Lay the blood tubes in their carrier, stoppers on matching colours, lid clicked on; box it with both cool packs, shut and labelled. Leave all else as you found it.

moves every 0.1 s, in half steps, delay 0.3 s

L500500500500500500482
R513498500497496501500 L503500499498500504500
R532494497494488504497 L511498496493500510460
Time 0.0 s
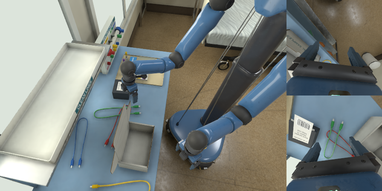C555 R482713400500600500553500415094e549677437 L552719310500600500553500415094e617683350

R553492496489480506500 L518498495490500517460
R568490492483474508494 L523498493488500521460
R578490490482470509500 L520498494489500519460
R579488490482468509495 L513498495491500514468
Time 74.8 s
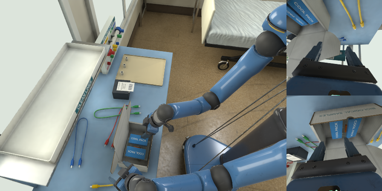C555 R500719351457590501493498400063e593696382 L472707293449574544435500424076e577687282

R471466577499470522503
R474470570500474520500
R479476559501478518500
R486482540500484513500
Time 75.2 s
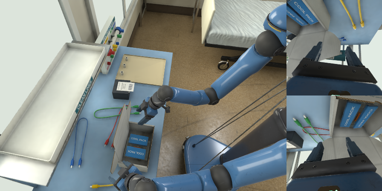C555 R493712368444582488517497401076e596699392 L472706294449574544435500424076e577687282

R491488524498492508500
R497494512498496504500
hold
hold
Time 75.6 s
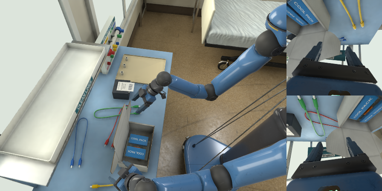C555 R489707379437575479532500405076e597700398 L472707294449574544435500424076e577687282

hold
R488500492 L493500510
R475500486 L484500521
R467500480 L481498531500498500500
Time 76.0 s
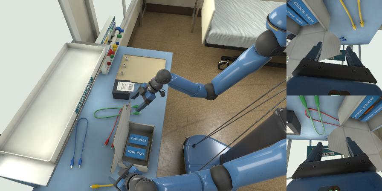C555 R489706380437574478533500406076e597700398 L472707294449574544435500424076e577687282

R470500475502502501500 L487498534500496500500
R496498471502508501500 L510500527500490500500
R524498472500516500500 L533498515500482500500
R535498472500524500500 L542498513500476500500
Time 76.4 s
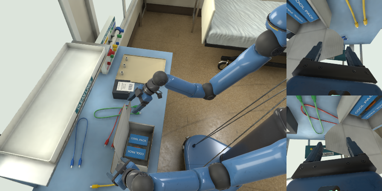C555 R483707376437574479532500405076e592697396 L468707300449574543436500424076e575686284

R530498468498528499500 L539498520502472501500
R523500464497532501500 L532500526502468501500
R518502466498534499500 L528502526501468498500
R514502465498534499500 L525502527501468498500
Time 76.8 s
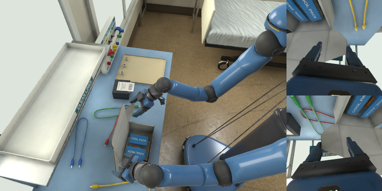C555 R488706371434574490515501401077e596699392 L476706302441574533451499413076e584693289

R511502466500534500500 L524502529501468498500
R515500472500530500500 L523502522500472500500
R516500479500522500500 L520500514502478501500
R510498487500512500500 L514500509502486501500
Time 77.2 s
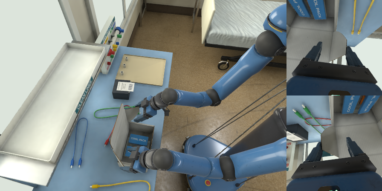C555 R492706364434574508489501401077e597699385 L482706307435574517474500403076e591698294

R504498495
L502498501
R500498500500500500494 L500498500500502500494
hold
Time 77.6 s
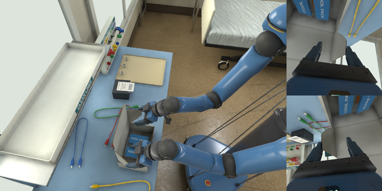C555 R494707361435574515478500402077e597698382 L484707309433574510486500401076e594699297

hold
R502500501500500500494
R502500501 L502500501500500500494
R500500500500500500494
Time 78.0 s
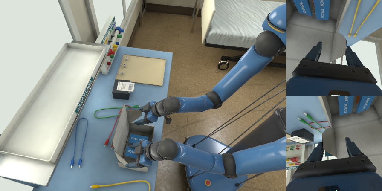C555 R494706361435574515478500402071e597698382 L484706309433574510485500401070e594699296

L501500503500500500494
R500500500500500500494
L500498500501500498494
R500500500500500500494
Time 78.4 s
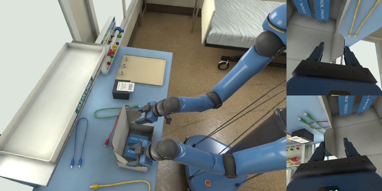C555 R494706361435574515478500402059e597698382 L485707309433574510485500401059e594699296

L500500500500500500494
R500500500498500499494
L499500502500500500494
R500498500500500500494
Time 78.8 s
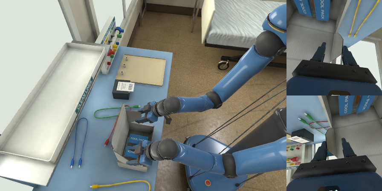C555 R494706361435574515478501402048e597698382 L484706309434574510485500401047e594699296

L500498500500500500494
R499498497499500502494
L500500500500500500494
R500500500500500500494 L502500501
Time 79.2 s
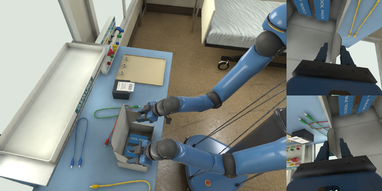C555 R494706361435575515478500402036e597698382 L484706309434574510485500401035e594699297

L502500501500500500494
R500500500500500500494
L500498500500500500494
R500500500500500500494
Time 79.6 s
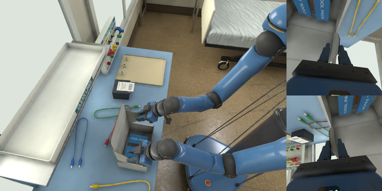C555 R494706361435574515478500402019e597698382 L484707309434574510485500401024e594699297

L499500502500500500494
R500500500500500500496
L500500500500500500496
R500500500500500500497
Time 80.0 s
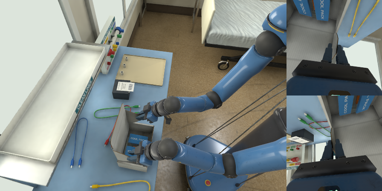C555 R494706361435574515478500402013e597698382 L484706309434574510485500401012e594699297

L500498500502500501497
hold
L500498500500500500500
R500500500500500500497
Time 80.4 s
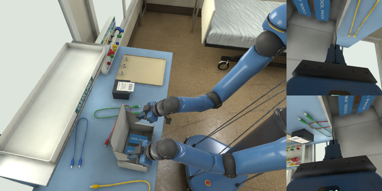C555 R494706361435574515478500402002e597698382 L484707309434574510485500401002e594699297

hold
hold
R508504497500500509504 L507504499502500510500
R515510496503500517500 L514510498503500517500
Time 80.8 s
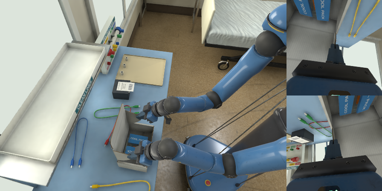C555 R494706361435574515478500402002e597698382 L484707309434574510485500401002e594699297

R522518495503500526500 L522516495505500527500
R527522495505500531500 L525520494507500532500
R527524495506500534500 L527524495506498534500
R524526496506500534500 L524524496506498534500
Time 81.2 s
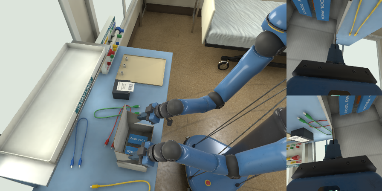C555 R497709360424563517478500402002e605702384 L488710309423563512484501401002e603703295

R521528497506500534500 L521526497506500534500
R521530498506500534500 L520528496506500534500
R519530498505500533500 L519528498506500534500
R517530497505500533500 L517526497505500531500
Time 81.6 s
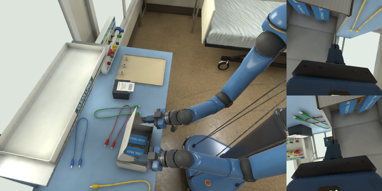C555 R502714359412543520478499402002e619707390 L492714308411543514485501401002e622708294

R514524498504500524500 L513520500504500524500
R510518498501500516518 L507514499503500517500
R505510498501500507500 L503506499
L501500498501500503500
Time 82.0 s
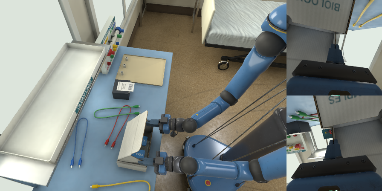C555 R505720359404521521479498402002e626708393 L496720307404521516484502401002e632709293

hold
R502498501
R519496498496502500500
R537492497492504498508
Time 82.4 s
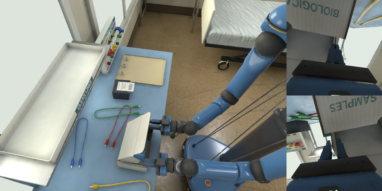C555 R506721358404518521479498402020e627708394 L496721307403518516484502401002e633709293

R541480508484510497500
R536472523477514494511
R527468532471518491500
R521466541468520492510
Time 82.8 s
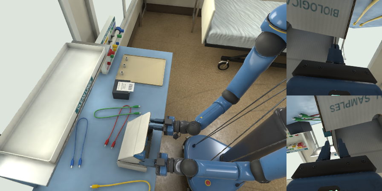C555 R512719359405520523475492404028e630709396 L496721307403518516484502401002e633709293

R516464541468520492500
R511462538468518492509
R503460532468520492500
R495458524471520491500
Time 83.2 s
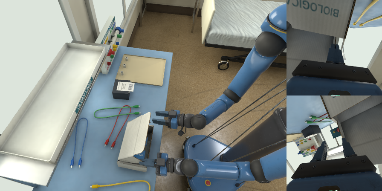C555 R517712367410533530461472412049e632709397 L496721307403518516484502401002e633709293

R484456515471520491500
R474454508468520492500
R466452502468520492500
R460452497469518490500
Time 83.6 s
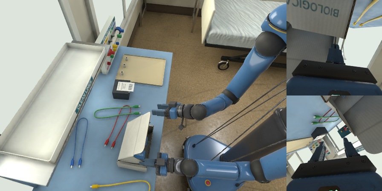C555 R516703372418546533447457427058e625708393 L496721307403518516484502401002e633709293

R456450495468518492500
R456450495468520492500
R457450493468520492500
R458450491469520490500
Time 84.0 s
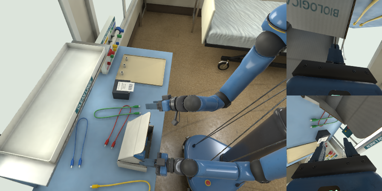C555 R507692372426559532434445448058e608703385 L496721307403518516484502401002e633709293

R463458481469520490500
R469470462468518492500
R478486439468518492500
R485498418468518492500
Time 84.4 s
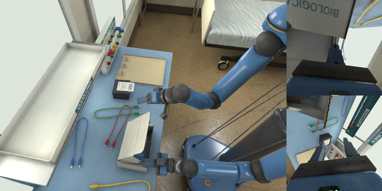C555 R498682369435571527424441473058e590694379 L496721307403518516484502401002e633709293

R491506405468518492500
R493508402470518493500
R499512411474516495500
R509518429478514494500
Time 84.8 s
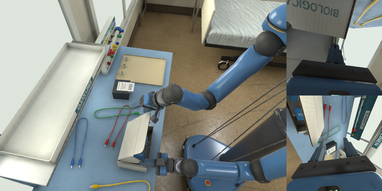C555 R494681353443580518418442499058e582685371 L496721307403518516484502401002e633709293

R524528458486508496500
R537536482
R536544493
R529552496
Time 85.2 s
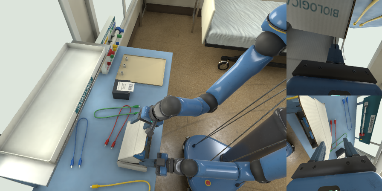C555 R496685338448585511417447516058e581682366 L496722307403518516484502401002e633709293

R514558498
R502558501
R492550503
R489540504
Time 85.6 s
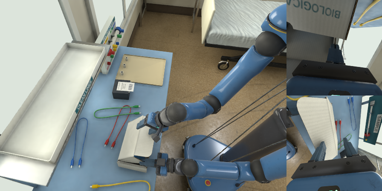C555 R501697336448585510417447516058e588688368 L496722307403517516484503401002e633709293

R494524504
R499512502
hold
hold
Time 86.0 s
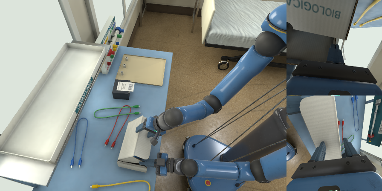C555 R499703337448585510417447516058e589690370 L496722307403518516484503401002e633709293

hold
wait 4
L499496502499498502518
hold
L500498500
